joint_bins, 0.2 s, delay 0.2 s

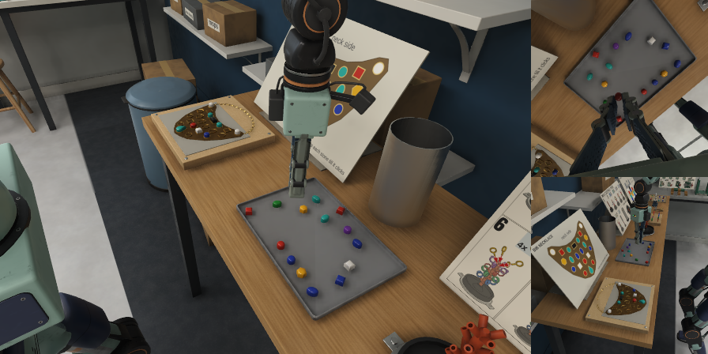R joints -16 32 -25 115 21 37 12, 469 -34 104, 0 0 -100, -57 -82 0, 13. Torso joints 400. Base. Camera 163 -380 489, 44 64 -63, 83 -56 2

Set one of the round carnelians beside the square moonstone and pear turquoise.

118 123 136 130 120 129 121 0 128 128 128 128
